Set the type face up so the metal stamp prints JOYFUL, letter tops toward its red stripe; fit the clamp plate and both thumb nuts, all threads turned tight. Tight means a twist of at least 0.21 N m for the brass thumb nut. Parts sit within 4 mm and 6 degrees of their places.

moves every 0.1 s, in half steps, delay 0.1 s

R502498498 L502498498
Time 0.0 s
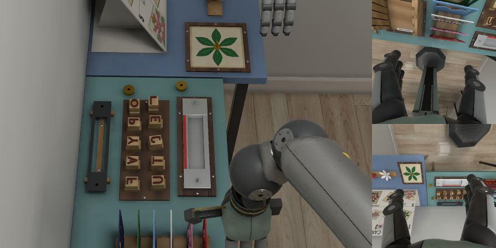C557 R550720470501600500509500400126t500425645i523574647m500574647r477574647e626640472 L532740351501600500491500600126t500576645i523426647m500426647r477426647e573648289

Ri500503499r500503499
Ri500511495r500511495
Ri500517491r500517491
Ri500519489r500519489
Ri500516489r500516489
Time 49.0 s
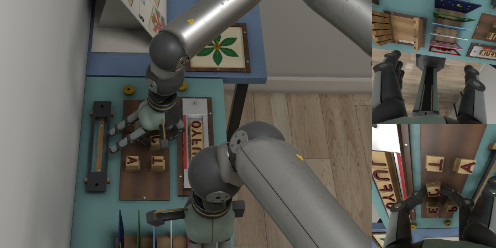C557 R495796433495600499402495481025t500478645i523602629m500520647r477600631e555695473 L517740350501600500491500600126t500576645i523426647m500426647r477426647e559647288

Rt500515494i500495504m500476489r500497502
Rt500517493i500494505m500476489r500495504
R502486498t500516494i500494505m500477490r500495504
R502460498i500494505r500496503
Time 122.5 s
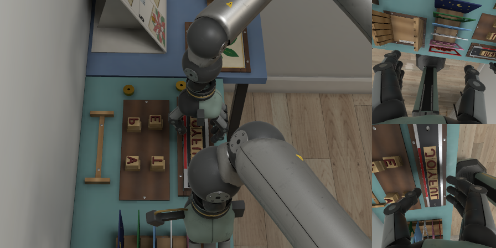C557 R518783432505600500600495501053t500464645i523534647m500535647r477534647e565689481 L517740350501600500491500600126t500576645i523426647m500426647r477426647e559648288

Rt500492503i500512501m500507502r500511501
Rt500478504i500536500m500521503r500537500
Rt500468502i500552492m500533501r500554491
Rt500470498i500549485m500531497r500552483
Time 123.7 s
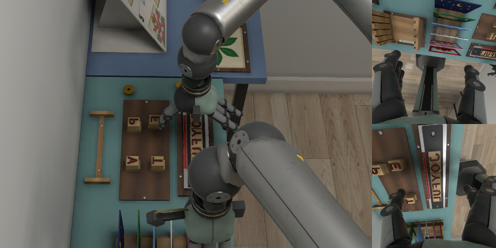C557 R515783436505600500600495503121t500429645i523599632m500568647r477601631e565689481 L517740350501600500491500600126t500576645i523426647m500426647r477426647e559648288

R430502566500474502500t500510500m500490500e484494487
R427504569501472504500t500508500m500489500e476492479
R425502571501470504500t500506500m500489500
R427502571499468504500t500506499m500489500
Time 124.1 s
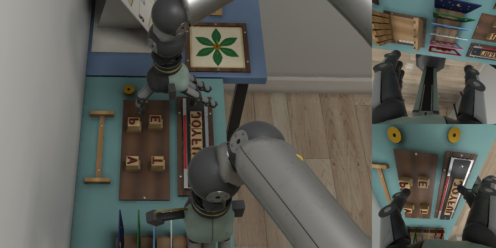C557 R499785451503600501597497523097t500440646i523598633m500555647r477601631e562688478 L517740350501600500491500600126t500576645i523426647m500426647r477426647e559648288

R427504571499470504500t500507499m500489500
R425504571502474502500t500507500m500488500
R432508564502478502500t500508500m500488500
R453518544t500509500m500488500
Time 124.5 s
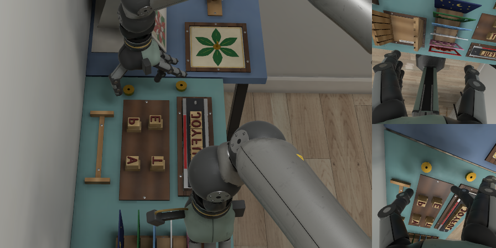C557 R482786467502600500590498543077t500447645i523598633m500541647r477601631e553689471 L517740350501600500491500600126t500576645i523426647m500426647r477426647e559648288

R475522526502496502500t500509500m500488500
R492512509502498502500t500509500m500495500
R500502500t500509500m500495500
Rt500509500m500497500
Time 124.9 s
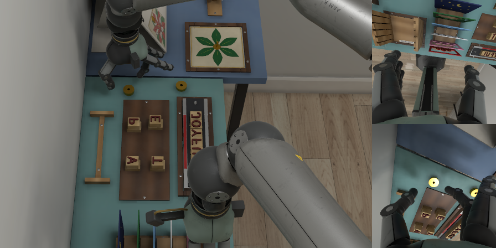C557 R477790472501600500588499547056t500457645i523598633m500530647r477601631e547692464 L517740350501600500491500600126t500576645i523426647m500426647r477426647e559648288

Rt500510500m500497500
Rt500511500
Rt500506499i500504497m500490498r500501499
Rt500501500i500505496m500499500r500502498
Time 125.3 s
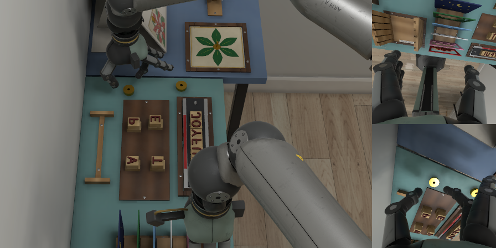C557 R477790472501600501588499547042t500467645i523598633m500527647r477601631e547692464 L517740350501600500491500600126t500576645i523426647m500426647r477426647e559648288

R504506499t500502500
R504518499t500503500i500502498r500503497
R504528501t500503500
R502530498
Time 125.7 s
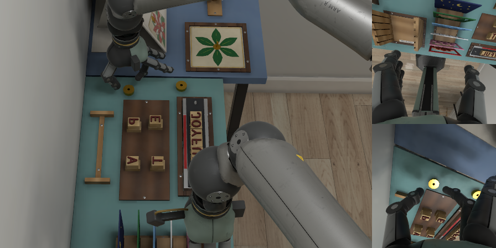C557 R477793472501600501588499547038t500470645i523601630m500526647r477601631e547694464 L517740350501600500491500600126t500576645i523426647m500426647r477426647e559648288

R503528496i500502498m500501500
R503524496500500500500
R502514498i500503497
R502508498t500501500i500502498m500499500r500502498
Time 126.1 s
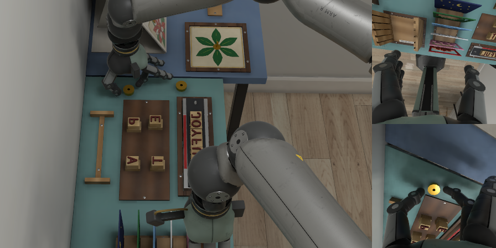C557 R477799472501600501588499547038t500471645i523601631m500527647r477601631e546697464 L517740350501600500491500600126t500576645i523426647m500426647r477426647e559648288

R502504498t500504500m500495500
Rt500505500
Rt500505500m500495500
Rt500505500m500495500
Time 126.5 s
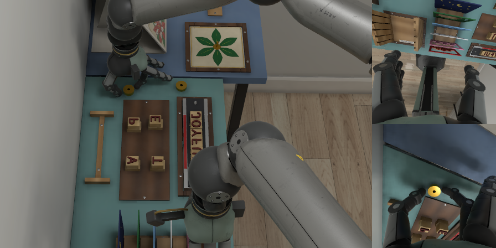C557 R477801472501600500588499547031t500474645i523600632m500523647r477600632e546698463 L517740350501600500491500600126t500576645i523426647m500426647r477426647e559648288

Rt500502499m500497499
Rt500509498i500501499m500487496r500501499
Rt500514495i500498502m500479491r500498502
R505496497t500516495i500494505m500478491r500494504
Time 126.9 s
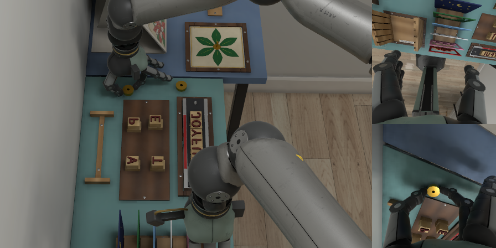C557 R477801472501600500588499547024t500477645i523599632m500518646r477599632e546698463 L517740350501600500491500600126t500576645i523426647m500426647r477426647e559648288

R505476497t500510497i500493505m500487495r500493505
R505446497t500505498i500493505m500493498r500494505
R519434475500496500500i500495503r500493504
R539442445500492500500t500505499i500494504r500493504
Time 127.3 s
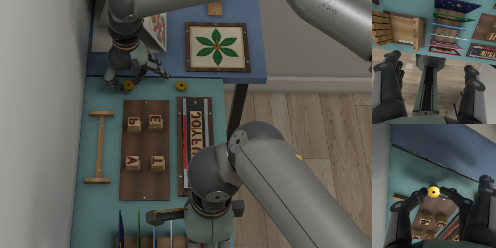C557 R477794472501600500588499547023t500478644i523591638m500519646r477592638e547695464 L517740350501600500491500600126t500576645i523426647m500426647r477426647e559648288

R554462421500488500500i500494504r500494504
R562484412500484500500t500507498i500494503m500489496r500493504
R566496405500482498500t500506498i500497502m500492497
R564498404500480498500i500498501r500497501
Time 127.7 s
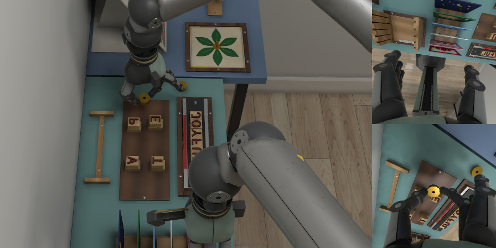C557 R489787454500600501583499556023t500478645i523584642m500519646r477583643e555689472 L518740350501600500491500600126t500576645i523426647m500426647r477426647e559648288

R564498402500478500500t500505498i500498501m500493498r500498501
R566498403500476500500i500499500r500498501
R566498405500478500500i500499500
R564498404498478500500i500498501m500492498
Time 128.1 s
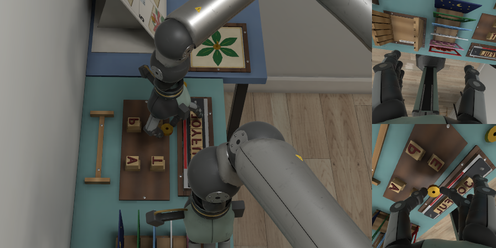C557 R502787433500600502573499569023t500478644i523583643m500519646r477580644e557689474 L517740350501600500491500600126t500576645i523426647m500426647r477426647e559648288

R564500404498480498500i500497501
R563502408500484498500t500507498i500497501m500489496
R551514426500488500500t500505499i500497501m500491497r500499500e473502472
R534526452498494500500e477504473
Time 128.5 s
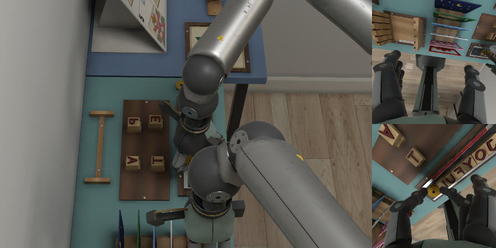C557 R516788413500600502562498578023t500478644i523579644m500519646r477579645e553689470 L517740350501600500491500600126t500576645i523426647m500426647r477426647e559648288

R517524477r500499500e485506483
Re495506495
R502500498m500492498
R502498498500498500500r500501500
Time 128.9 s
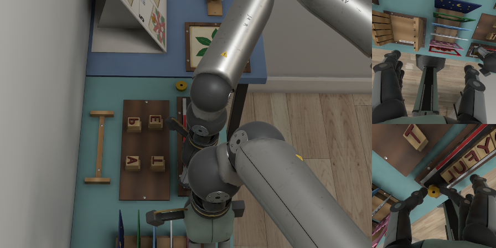C557 R518792409501600501561499579023t500478645i523578645m500519646r477578645e550690467 L517740350501600500491500600126t500576645i523426647m500426647r477426647e559648288

Ri500501500r500502499
Rt500505499i500502499m500493498
R502500500t500504499i500502499r500502499
R502502500i500503499m500494498r500503499
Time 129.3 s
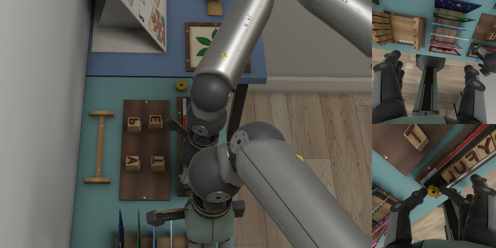C557 R518792409501600501561499580023t500478645i523580644m500519646r477579644e550690467 L517740350501600500491500600126t500576645i523426647m500426647r477426647e559648288

R502506500i500503498r500503498
R502508498i500503498r500503498
R502508498i500503498r500503498
R502506498r500503499
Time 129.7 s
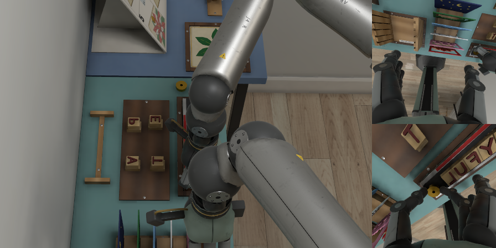C557 R518794409501600501561499579024t500478645i523583642m500519646r477583642e549691467 L517740350501600500491500600126t500576645i523426647m500426647r477426647e559648288

R502496498m500493498
Rt500505499i500500501r500499501
Ri500498501r500497501
Rm500492498
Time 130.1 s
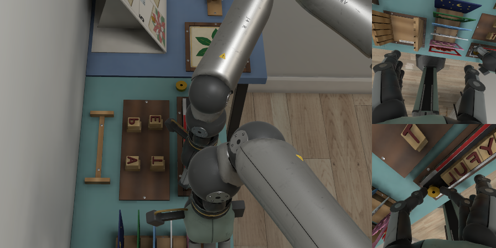C557 R518794409501600501561499579024t500478645i523585642m500519646r477585642e549691467 L517740350501600500491500600126t500576645i523426647m500426647r477426647e559648288

Rr500498501
hold
R502498498500514500500
R502498498500556502500
R502498498500594502500
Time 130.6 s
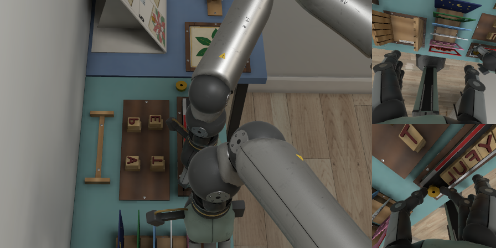C557 R518794409501600501569499573023t500478645i523582643m500519646r477582643e549691467 L517740350501600500491500600126t500576645i523426647m500426647r477426647e559648288

R503498496500606502500t500506498m500491497
R503498496500610502500t500507498i500498501m500489497r500498501e497508495
R501498496500610500500i500497502m500488496r500497501
R500498498500610500500t500508497i500496502m500486495
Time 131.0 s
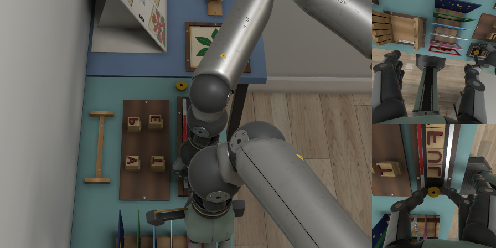C557 R519794409501600501600499501023t500479645i523582643m500519646r477581644e550693468 L517740350501600500491500600126t500576645i523426647m500426647r477426647e559648288

R502498498500610502500t500509497m500485495r500498501e498500498
R500498498500602502500t500506498i500499500m500490497e498486498
R500500498500572502500t500501500i500501499m500498500r500501500
R500500498500528502500t500499500i500502499m500501500
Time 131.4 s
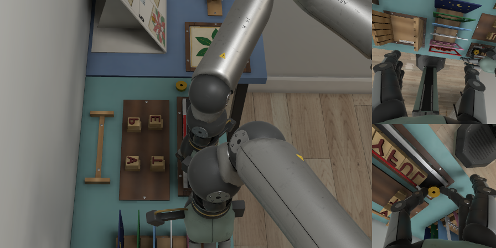C557 R519794409501600501573500431022t500479645i523578644m500519647r477579645e550693468 L517740350501600500491500600126t500576645i523426647m500426647r477426647e559648288

R502500498500464502500
R502500498500414500500t500498500m500501500e498490498
R502498498500392500500
R503498496502388500500t500497500m500502500
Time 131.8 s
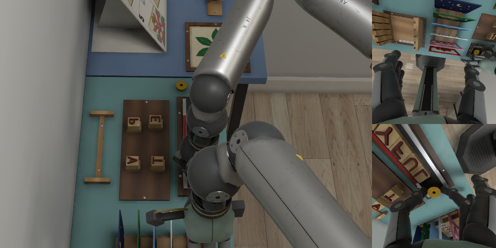C557 R518794409500600500592500461026t500477645i523580644m500521647r477580644e550692468 L517740350501600500491500600126t500576645i523426647m500426647r477426647e559648288

R504498499502390500500t500498500i500503499r500503498e496490491
R502498498500390500500i500512493r500512493
R502498498500392500500i500514492r500514492
R502498498502398500500t500503500i500518487m500496500r500519487e494486489
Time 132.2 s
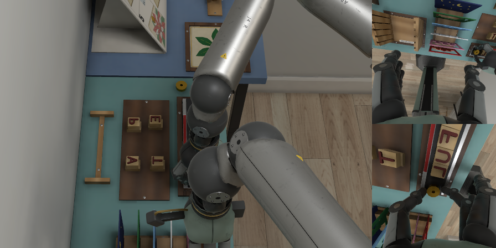C557 R519794409500600500591500542030t500475645i523587640m500523647r477587641e550690467 L517740350501600500491500600126t500576645i523426647m500426647r477426647e559648288

R502498498502426500500t500501500m500498499
R502496498500470500500t500508498i500505496m500487496r500505496
R502498498500536500500t500516494i500496503m500476490r500499501
R502498498500588500500t500522491i500494505m500469485r500494505
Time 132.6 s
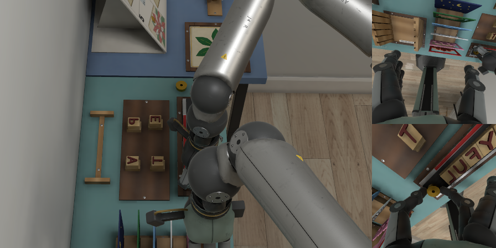C557 R519794409500600500568500573023t500477645i523601631m500518646r477601631e549688466 L517740350501600500491500600126t500576645i523426647m500426647r477426647e559648288

R502498498500608502500t500520492i500494505m500473487r500493505
R502496498500612502500t500519493i500493505m500475488r500493505e500510502
R502496500498612500500t500517494i500493504m500477490r500493505
R500498498498612500500t500516494i500493504m500478490r500493504
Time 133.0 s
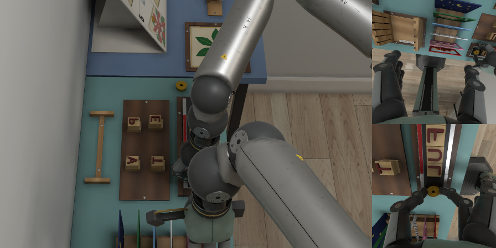C557 R519794409500600500600500502020t500479644i523593637m500517645r477593637e550691467 L517740350501600500491500600126t500576645i523426647m500426647r477426647e559648288

R502496498500610500500t500515495i500493504m500479491r500493504e498508500
R502496500500602502500t500510497i500497502m500486495r500497502
R502496498500572502500t500502499i500502499m500496499r500503498
R502498498500532500500t500499500i500504498m500500499r500505497
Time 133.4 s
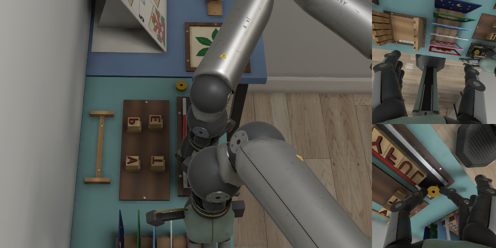C557 R519794409500600500573500432021t500479645i523586641m500517646r477587641e550693468 L517740350501600500491500600126t500576645i523426647m500426647r477426647e559648288

R502498498500464500500m500500499
R502498498502412500500m500500499e495488493
R502498498502392500500t500499500m500501500
R502498498502388500500t500498499m500501500
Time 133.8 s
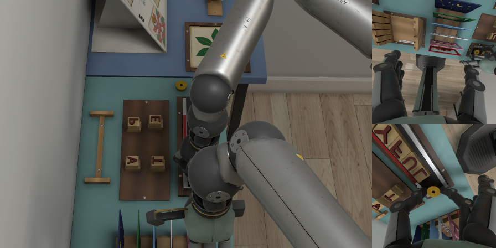C557 R519794409500600500592500461025t500477645i523590639m500520646r477591638e550693468 L517740350501600500491500600126t500576645i523426647m500426647r477426647e559648288

R502498498500390500500e499488496
R502496498500390500500
R502498498502390500500t500500501i500505496m500502500r500505497
R502498498502400500500i500513490m500500501r500512491
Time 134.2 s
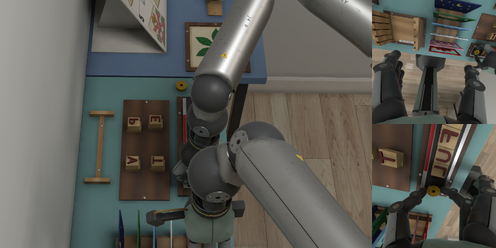C557 R519794409500600500591500542028t500475644i523590639m500520646r477591638e550690467 L517740350501600500491500600126t500576645i523426647m500426647r477426647e559648288

R502498498502428500500t500503501i500512491m500497501e496488491
R502498498500470500500t500504500
R502498498500536500500t500501500m500499500
R502498498500588500500t500506498i500498502m500490496r500499500
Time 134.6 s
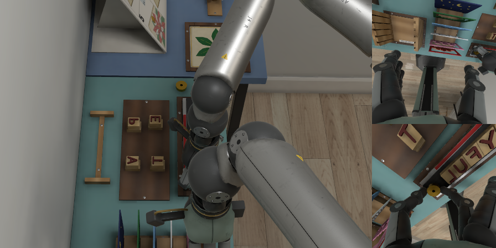C557 R519794409500600500569500573025t500477645i523603629m500520647r477601630e550688466 L517740350501600500491500600126t500576645i523426647m500426647r477426647e559648288

R502498498500606500500t500511496i500494505m500482493r500496503
R500498498498612502500t500515495i500494505m500478491r500493506e501510504
R500496498498610502500t500515495i500494505r500494505
R502496498500610500500t500514495i500494505r500496503
